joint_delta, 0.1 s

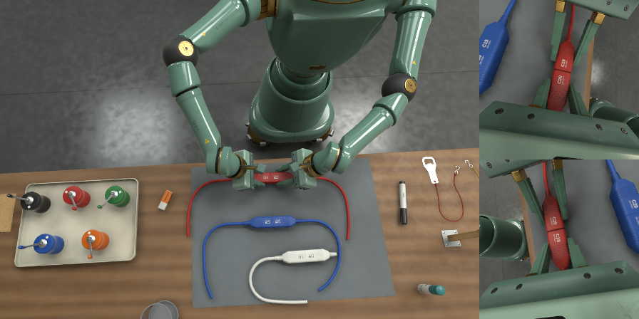R joints -60 134 50 78 -51 65 -101, 590 -251 22, 3 56 -83, 100 -4 1, 33. L joints 89 -11 -75 44 -108 74 -65, 591 -187 21, 0 -62 -79, -100 1 -1, 34. Torso joints 226. Camera 865 -329 1020, -32 2 -95, 6 100 0

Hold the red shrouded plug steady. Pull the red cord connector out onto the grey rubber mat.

R495511503474488534465490 L511486502453521532428468
